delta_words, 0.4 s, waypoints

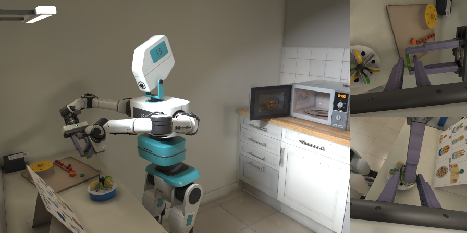R -463 562 1358, 48 71 -52, -74 0 -68, 43. L -456 562 1349, -48 71 52, -48 -71 52, 23. Base. Camera 778, -1 27 96, 100 3 0

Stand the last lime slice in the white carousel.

R right 0 tipaway 0 close 2 L right 0 tipaway 0 close 7 B500500500
